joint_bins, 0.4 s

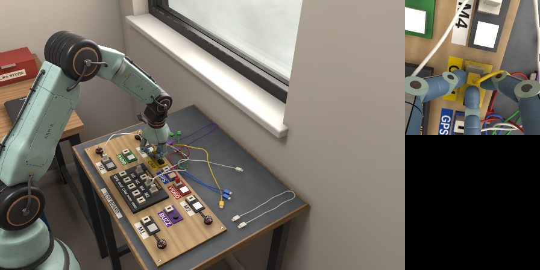R joints 4 26 104 14 40 25, 472 2 44, 3 15 -99, 77 -63 -7, 12, tips 0 -16 146, 10 11 145, -10 5 145. Torso joints 227. Base. Camera -280 -744 934, 64 46 -61, 58 -81 0

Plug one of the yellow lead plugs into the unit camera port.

123 123 127 107 131 175 44 128 128 128 130 126 128 127 129 128 128 128 128 128
